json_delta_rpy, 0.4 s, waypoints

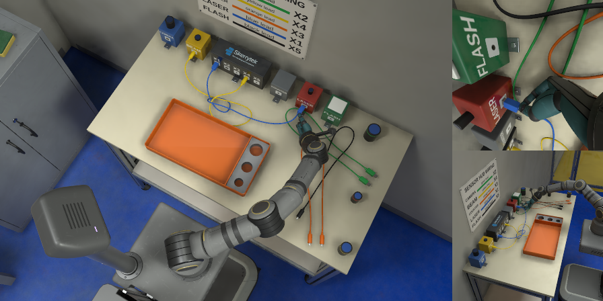R 679 -85 39, 70 72 -4, -2 -4 -100, 0, tips 14 35 102, 15 39 103, 6 36 59. Base. Camera -29 -249 1619, 28 20 -94, 50 -87 -3

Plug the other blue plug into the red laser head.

{"arm": {"position": {"x": 10.3, "y": 2.4, "z": 3.8}, "rotation": {"roll": 0.1, "pitch": -0.3, "yaw": -0.1}, "thumb": {"thumb_x": 3.7, "thumb_y": 27.7, "thumb_z": -15.5}, "index": {"index_x": 6.4, "index_y": -28.0, "index_z": -19.0}, "middle": {"middle_x": 0.0, "middle_y": 0.0, "middle_z": -4.2}}, "base": {"forward": 0.3, "left": 0.4, "turn_left": 0.0}}
